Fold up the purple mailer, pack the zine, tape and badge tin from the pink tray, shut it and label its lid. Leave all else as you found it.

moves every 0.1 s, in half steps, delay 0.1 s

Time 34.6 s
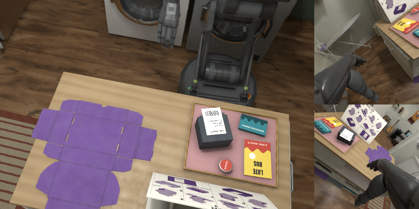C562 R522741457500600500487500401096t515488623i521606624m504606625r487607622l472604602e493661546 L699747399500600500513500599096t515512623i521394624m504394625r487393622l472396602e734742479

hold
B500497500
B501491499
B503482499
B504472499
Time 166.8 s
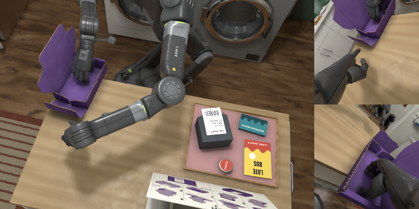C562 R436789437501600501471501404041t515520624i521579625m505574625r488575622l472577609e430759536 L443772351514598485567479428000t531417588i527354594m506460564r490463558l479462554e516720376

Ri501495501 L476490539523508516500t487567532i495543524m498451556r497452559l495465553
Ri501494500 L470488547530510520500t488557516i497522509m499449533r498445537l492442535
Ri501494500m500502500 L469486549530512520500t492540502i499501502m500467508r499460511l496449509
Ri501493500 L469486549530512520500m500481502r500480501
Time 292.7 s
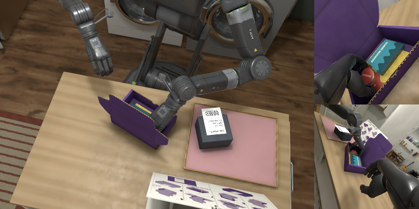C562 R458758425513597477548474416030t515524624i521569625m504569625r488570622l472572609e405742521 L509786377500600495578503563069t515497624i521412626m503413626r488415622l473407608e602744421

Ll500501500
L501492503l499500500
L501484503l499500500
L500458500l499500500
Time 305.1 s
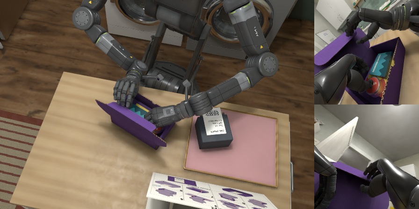C562 R481753381482515403491401486028t515525625i521569626m504565624r487569622l473572609e434749480 L505780376465593494592536515028t515474624i521431625m504431626r488430622l473428609e608743423

R508492513515502489500t500492500i500507500m500509500r500503499l500507500 L502496504t501539497i500487500m500487500r500489500l500488500
R511482520514500490500t500494500m500510501r500504499 L502482504t501545494i500484500m500484500r500487500l500484499
R509478518509500494500m501506501r500505499 L502476504t502542490i500483500m500483500r500485500l500484497
R508476517r500505500e493492500 L501478503t502528490i500485500m500484500r500483499l500487496
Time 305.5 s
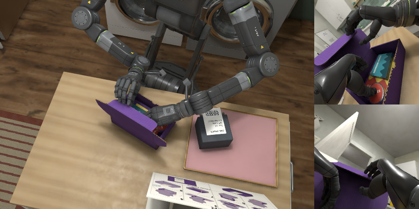C562 R483751383483523404487403480042t515518625i521576626m503574625r487573621l473578609e433750482 L505777377466594495593534515072t516505624i521418625m504418625r487419622l472415610e609742423

R509474518 Lt500494502m500490500l500492497
R508472520 Lt496484506
R510474524 L499498502t496481506r500498500
R511474544502498497500 Lt498488503
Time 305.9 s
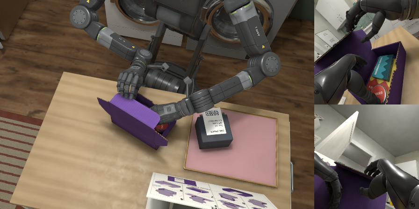C562 R485746387483525405486404478045t515517625i521576626m504577626r487578621l473579609e431749482 L505775377466594495593535515096t517517621i521403625m504403625r487402621l472402605e609741422

R512474571506496492500r500499501
R498478574511494483500e468504536
R480484557519490476500e458492537
R466488540521488473500e450484538
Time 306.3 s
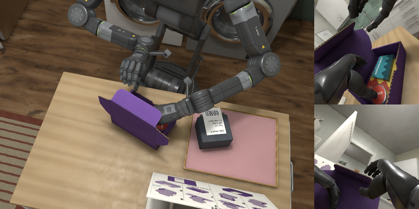C562 R487742398487530405481406473045t515517625i521576626m504577626r487577622l473579609e428750488 L505775377466594495593535515087t515505624i521403625m504403625r487402621l472402605e609741422

R461492532522486471500e448482540
R460494526522488471500e448478540
R460494523524488473500
R460494523524488473500 L495496504497490505500
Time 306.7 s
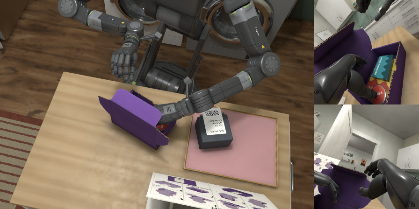C562 R480741405502546411467417456045t515517625i521576626m504577626r487577622l473579609e417746495 L505775377466594495593535515087t515505624i521403625m504403625r487402621l472402605e609741422

R460496523522486471500 L490496508492478512500
R458498519522488471500 L486492510490470518500
R455498516522488471500e451452544 L484492509489470519500
R456502508522488471500e455446542 L482492509488470521500
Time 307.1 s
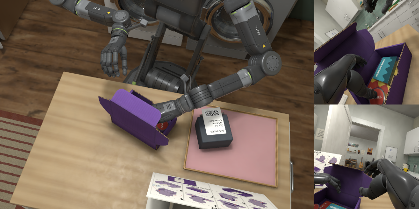C562 R473741409520557421456433440045t515517625i521576626m504577626r487577622l473579609e407739505 L504774377461591486588541525087t515505624i521403625m504402625r487402621l472402605e612742426

R453504502522488471500 L482492509488470521500
R451510491524490473500 L484492509489468519500
R446512483523492470500 L485494507489468519500
R445518470523492470500 L484494506489468519500
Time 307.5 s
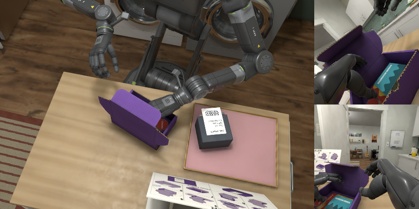C562 R464742410538563433450453427045t515517625i521576626m504577626r487577622l473579609e399729513 L500772378453583470574556538087t515505624i521403625m504402625r487402621l472402605e609755438

R442522458523494470500 L482496505489468519500
R439528444523494470500 L480502501489468519500
R439534434521496469500e492456466 L479508495490472518500
R437538423521496469500e497450447 L485516494493480510500
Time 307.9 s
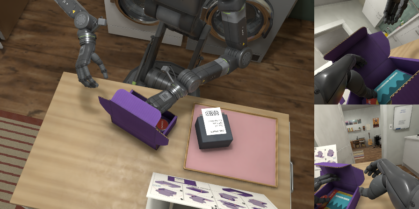C562 R454747402555563445446477419045t515517625i521576626m504577626r487577622l473579609e396722513 L496771378450573454555568548087t515505624i521403625m504402625r487402621l472402605e594771458

R438538421523496470500e503438432 L495518497
R456522443515500481500e505448447 L501520498
R479508474506502492500e503474475 L503522499
R499502497 L500522500t500502500
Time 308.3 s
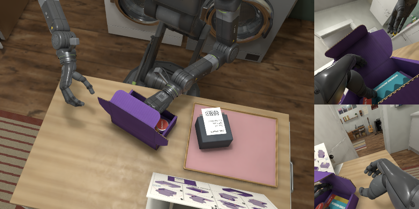C562 R442754388569557455446499416045t515517625i521576626m504577626r487577622l473579609e396710502 L494774377451569447548572551085t515502624i521403625m504402625r488402621l472402605e586775466

hold
L498514499500500500500t500510499
Lt501512499
Lt501513498
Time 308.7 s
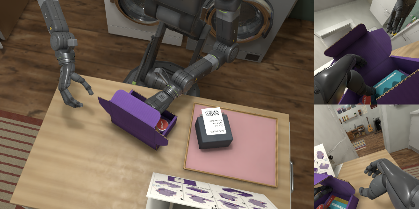C562 R442754388569557455445500416045t515517625i521576626m504577626r487577622l473579609e396710502 L495775378451569447547572551078t514496625i521403625m504402625r487402621l472402605e586775467

Lt501515497
Lt501516496
R502500497 Lt501517496
Lt502518496
R502500497 Lt502519496
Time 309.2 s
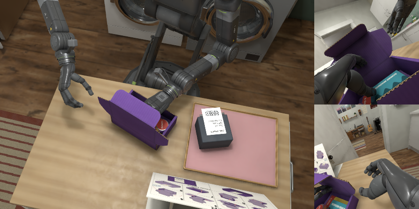C562 R442754388569557455445500416045t515517625i521576626m504577626r487577622l473579609e396710502 L495774378451569447547572551080t514498625i521403625m504402625r487402622l472402605e586775467

Lt502520496
Lt502520495
Lt502521495
R498506492 Lt502522494
R497522476 Lt502523494r500498500
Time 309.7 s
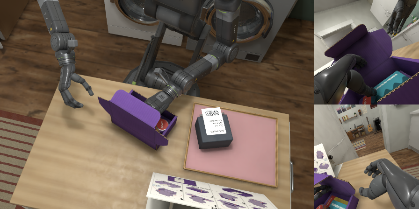C562 R442754388569557455445500416045t515517625i521576626m504577626r487577622l473579609e396710502 L494774377451569447547573550082t515499626i521403625m504402625r488403622l472402605e585775467

R500532464 Lt502523493
R515530457 Lt502524492
R533520459 Lt503525492
R546508464 Lt504524492r500497500
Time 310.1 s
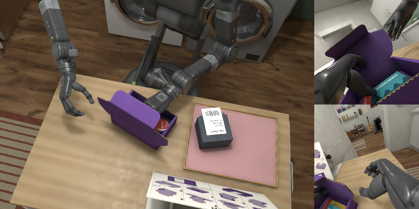C562 R443760381569557455446500416045t515517625i521576626m504577626r487577622l473579609e399712496 L494774377451569446547573550082t514500625i521403625m504402625r488403622l472402605e585775467

R548502480 Lt504523493
R540498508 Lt504521493
R535500534 Lt504520494r499497499
R532500541500500500500 Lt503519494
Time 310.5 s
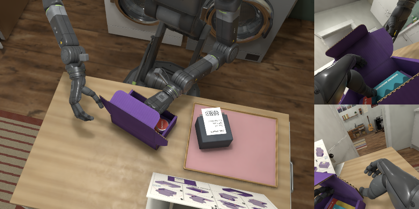C562 R452760379569557455445500416044t515518624i521576626m504577626r487577622l473579609e403719492 L495774377451569446547573550083t516500625i521403625m504402625r488402622l472402605e585775467

R541502535 Lt505517495
R548502526t501496500 Lt506516496
R554502513t501493501e512522496 Lt506515496
R556502497t501492501 Lt505515496
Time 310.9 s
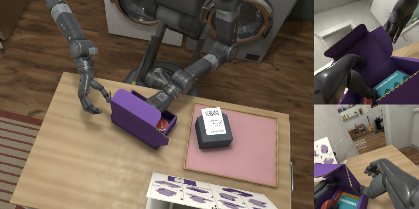C562 R460761386569557455445500416040t515522624i521576626m504577626r487577622l473579609e403725497 L495774378451568446547573550083t517501624i521403625m504402625r488402621l472402605e586775467

R554500481t501491501
R546500468t501493500 Lt503515496
R532496457 Lt500514497r498498500
R518496449t502498500 Lt500515496
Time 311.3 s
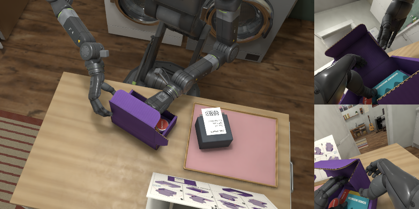C562 R469761382569557455446500416048t514514624i521576626m504577626r487577622l473579609e407729492 L495774377451569446547573550082t517500624i521403625m504402625r488401621l472402605e586775467

R507496447t502500500 Lt497515496
R498498446t503502500 Lt500516496r500501500
R494498452t503504500 Lr501502500
R495498472t503505500 Lt500516497
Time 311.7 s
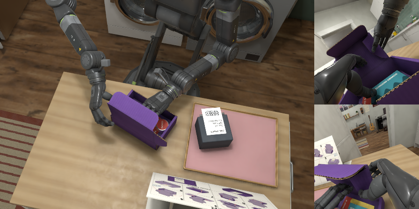C562 R470760372569557456446500416051t514511624i521576626m504577626r487577622l473579609e412727483 L494774377451569447547572550082t516500623i521403625m504402625r486400621l472402605e585775467

Rt503506500 Lt501515497
Rt502507500 Lt500515496
R500500507t502507500e495496504
R503500524 Lt496515496
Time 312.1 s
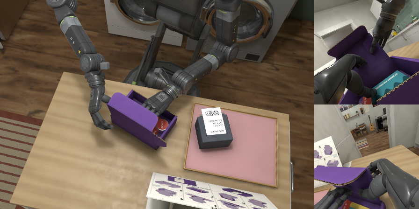C562 R470760370569557455446500416048t516514625i521576626m504577626r487577622l473579609e414726481 L495774377451569447547572551082t516500624i521403625m504402625r487401621l472402605e585775467

R503500541t501506500 Lt501516496
R504502551t500505499 Lt500516497
R495502550t499503499
R486504546 Lt499515496
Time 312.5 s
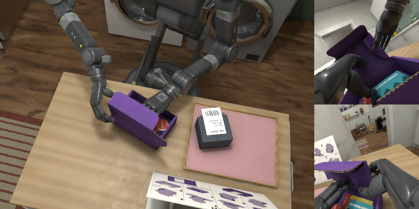C562 R471760378569557455445500416042t517519624i521576626m504577626r487577622l473579609e410728486 L494774377451569447547572550083t516500624i521403625m504402625r487401621l472402605e585775467

R475504541t498500500 Lt501515496
R464502528t499499500 Lt499515496
R455496527t499497501 Lt501516496
R450484538e462466544 Lt500515496
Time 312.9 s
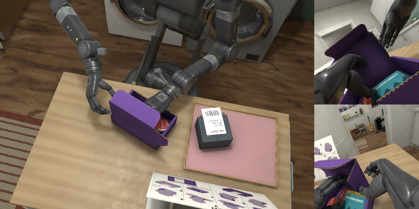C562 R465761386569557455445500416042t516520624i521576626m504577626r487577622l473579609e406729495 L494774377451569447547572550083t516500623i521403625m504402625r487402621l472402605e585775467

R455478544
R474484528t500499500 Lt499515497
Lt497515497
Lt500515497
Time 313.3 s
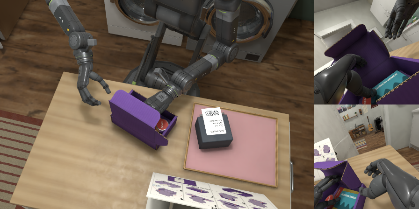C562 R457758393569557455445500416045t515517625i521576626m504577626r487577622l473579609e399723503 L494774378451569447547572550083t515500624i521403625m504402625r487402621l472402605e585775467

R502500497 Lt499515496
Lt501515496
Lt500515496
Lt501515496
hold
Lt500515497r501500501
Lt499515497
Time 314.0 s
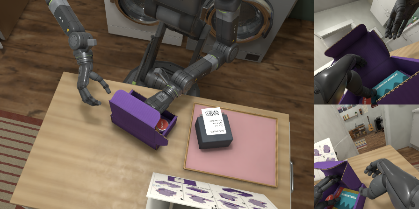C562 R457758393569557455446500416045t515517625i521576626m504577626r487577622l473579609e399723503 L494774377451569447547573550083t516500624i521403625m504402625r488402622l472402605e585775467

Lt497515496
Lt501515496
Lt501515496
Lt500515497
Lt499515497r499499499
Lt497515496
Lt501515496
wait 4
Lt500515497
Lt499515497r500500501
Lt497515496
Lt501515496
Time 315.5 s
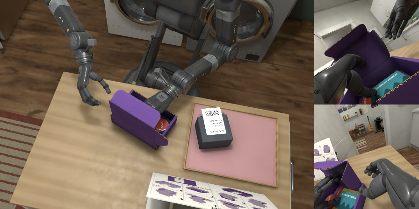C562 R457758393569557455446500416045t515517625i521576626m504577626r487577622l473579609e399723503 L494774378451569447547572550083t516500624i521403625m504402625r487402622l472402605e585775467

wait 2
Lr500499499
hold
Lt500515497
Lt499515497
Lt497515496
Lt501515496
Lt500515496
Lt499515497
Lt497515496r500500501
Lt501515496
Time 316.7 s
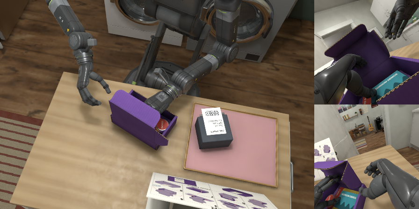C562 R457758393569557455446500416045t515517625i521576626m504577626r487577622l473579609e399723503 L494774377451569447547572550083t516500624i521403625m504402625r488402621l472402605e585775467

hold
Lt497515496
Lt500515497
Lt502515497r499500499
Lt502515497
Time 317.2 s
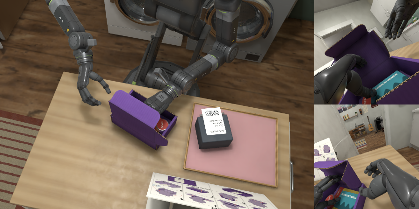C562 R457758393569557455446500416045t515517625i521576626m504577626r487577622l473579609e399723503 L494774378451569447547573550083t515500623i521403625m504402625r488402622l472402605e585775467

Lt500515496
Lt496515496
Lt501515496r501500500
Lt500515496
Lt500515496
Lt497515496
Lt501515497
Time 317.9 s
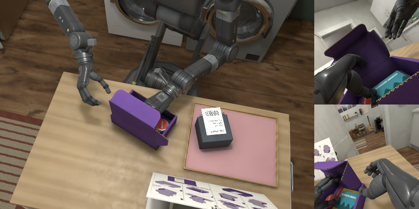C562 R457758393569557455446500416045t515517625i521576626m504577626r487577622l473579609e399723503 L494774377451569447547572550083t515500623i521403625m504402625r488402621l472402605e585775467

Lt500515497
Lt502515497
Lt501515496
hold
Lt498515496
Lt497515496
Lt501515497
Lt500515497
Lt500515497
Lt497515496
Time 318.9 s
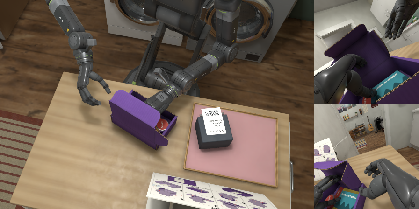C562 R457758393569557455446500416045t515517625i521576626m504577626r487577622l473579609e399723503 L494774378451569447547572550083t516501624i521403625m504402625r488402621l472402605e585775467

Lt501515496
Lt500515496
R505500506t500497500i500503500m500502500r500503500l500503500 L503508499t499522495i500504500m500503500r500504500l500503501
R526502537t500492500i500509500m500508500r500509500l500509500 L508470498504502498500t499517497i500509500m500509500r500510500l500507503
R550504566501500503500t500487500i500514500m500513500r500514500l500510500 L524434497509504497500t499512499i500512500m500512500r500513500l500508503
R566506574499502512500t500484500i500516500m500516500r500516500l500511498 L551424496519510496500t499500501i500512500m500512500r500513500l500509502
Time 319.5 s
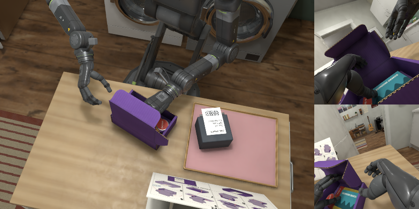C562 R459758395569557455446500416051t515514625i521580626m504580626r487581622l473583610e399725505 L495773377451570448548571551088t516510623i521407625m504406625r488407621l472405607e586775466

R570502565497504522500t500487500i500512500m500513500r500512499l500510496e517538511 L574440498529514493500t500490503i500511500m500512500r500511500l500511501
R567500541495506528500i500507499e523534484 L587466497534516489500t500488502i500505500m500505500r500505500l500506500
R556498517493508534500e529530462 L587480497536516490500t500490501i500504500m500505500r500504500l500505500
R548502501493508534500r500501500e535528449 L585490495536516490500t500489500l500503500
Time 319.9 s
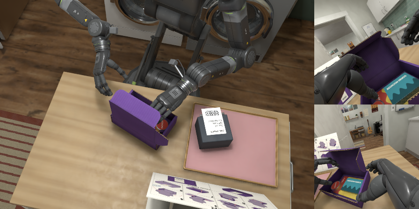C562 R471759408560564452444491418085t515497625i521597626m504597626r487597621l473594607e402732508 L508761377451580465555559559070t515506625i521421625m504420626r488421621l473418609e603765451

R542500495492508536500 L581490492537516492500t500489500
R537500492494508537500 L572492484538514494500t500490500
R535500488494508537500 L561492474538512497500t500489500
R533500487495508535500 L546492461539508503500t500497500i500503500m500501500
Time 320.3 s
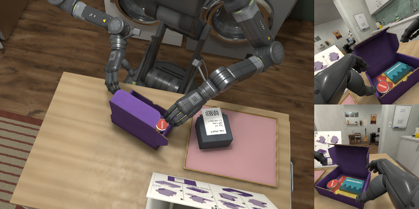C562 R480759407539575446443473422087t515496625i521598625m504598626r487598621l473595607e410738497 L524760377454588492565540565054t515492625i521423625m504423626r488423621l473420609e622747442

R532500485493508534500e549508439 L532492449540504505500t501486499i500508499m500504499
R532500485493508534500 L517496439539500510500t500496500i500499500m500500499
R531500483494508537500 L505496433538496512500t500491499i500501500m500501500
R533502484494508537500 L494498428537494513500t499502500i500496500m500498500
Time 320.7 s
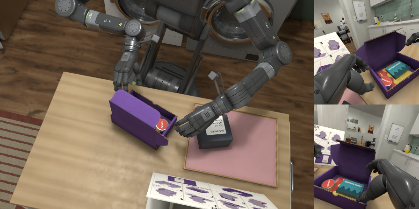C562 R486760404516579441448456427087t515496625i521598625m504598626r487598621l473595607e419740485 L532759368451585517566523571039t516481624i521428625m504425625r488423621l473420609e621741433

R533502484493508534500 L489496424536492515500i500498500
R531502483493508534500e557498452 L485498422535490517500m500499500
R530502482495508535500e557492452 L482498420532488517500t500502500
R526506476494508537500e558492455 L481500422532488517500
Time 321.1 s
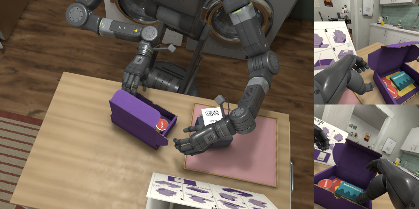C562 R492760400493577437457441432087t515496625i521598625m504598626r487598621l473595607e431741475 L530758353441572536560511579044t515482624i521424625m504424625r488423621l473420609e608742422

R520510468493508534500e555494462 L483500430531490514500
R499516448495506525500e537492474 L489500459519494508500
R476526435497504515500e517492485 L496496485
R457548439e501500498
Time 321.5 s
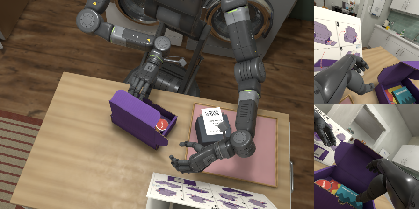C562 R494763392472571435469430436087t515496625i521598625m504598626r487598621l473595607e441739468 L527758339432557545555500583045t515483624i521424625m504423625r488423621l473420609e593737412

R456560455499500502500e497508508
R470550477e499510509
R487532494
R497522501
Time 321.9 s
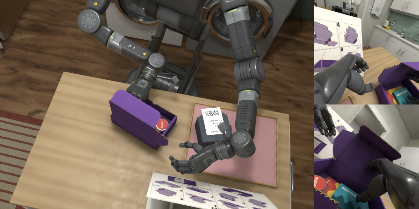C562 R487773382469569435470428437087t515496625i521598625m504597626r487598621l473595607e442740468 L527758339431557545555500584045t515483624i521424625m504423625r488423621l473420609e593737412

R498520503
R496518502t500495499
Rt500491498
Rt501488498
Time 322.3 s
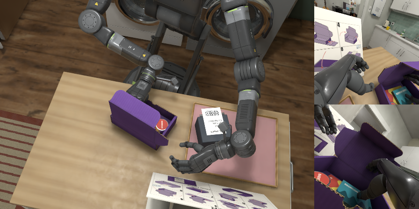C562 R487775382470569435470428437078t515504626i521598625m504598626r487598621l473595607e442741468 L527758339431558545555500584045t515483624i521424625m504423625r488423621l473420609e593737412

Rt501486497
Rt501485497l499503499
R496512502t501484497
Rt501483497
Rt501481497 L497498501
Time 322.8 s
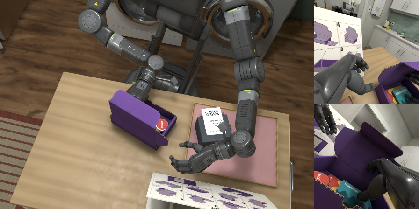C562 R487775382470569435470428437080t515503625i521598625m504598626r487598621l473598606e442741468 L527758339431558545555500584045t515483624i521424625m504423625r488423621l473420609e593737412

Rt501480496
Rt501479495
Rt501478494
Rt501477494m500501499
Rt501476494 Lt500499500l500501500
R498516503 L487502494t500497500i500501500r499502500l500503500
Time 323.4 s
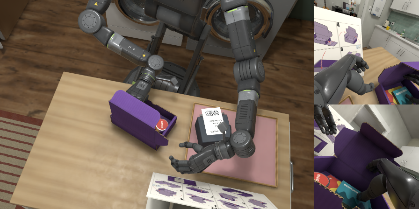C562 R487774382469569435470428438081t515502625i521598625m504597625r487598621l472598606e442741468 L527758339431558545555500584045t515483624i521424625m504423625r488423621l473420609e593737412

Rt501476493 L469508479500498500500t501490499i500505500m500502500
Rr500502500 L452510474t500497500i500501500m500501500r500502500
Rt501475492 L444510483t501491499i500505500m500503500
Rt502477493m499501501 L442506504t500504500i500499500m500501500
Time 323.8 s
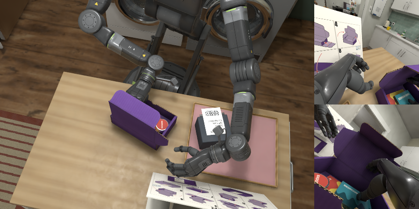C562 R487774382469569434470428438082t515501625i521598625m504597625r487597622l472598606e442741468 L522759335431557544554500584036t515477624i521427625m504425625r487425621l473423609e587736409

Rt502478493 L445504523
Rt502480494 L470500537500498500500
Rt503482495 L501498544
Rt504484496m501500500 L522498546
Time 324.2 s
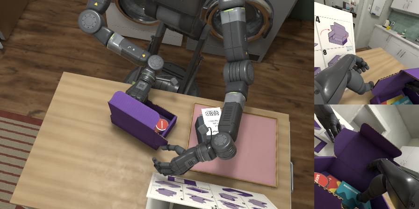C562 R487774382469569434470428438083t515500624i521598625m504598625r487598622l472598606e442741468 L512761339431557544554500584039t515480624i521426625m504426625r488425621l473423609e584739410

Rt505484496 L521500551t501501501
Rt505484496 L512500554t500503501
L502502554t500505501
Rt505484496 L487502551t500507501
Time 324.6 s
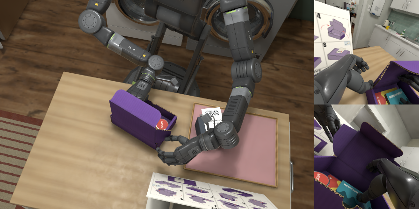C562 R487775382469569434471427438081t516501624i521598625m504597625r488598621l472598606e442741468 L515760348431557543553500585035t515476624i521426625m504426625r488425621l473423609e594744417

L473500547t500508501
Rm499500500 L459498535t501508501
L451496522t501506501
L447496507
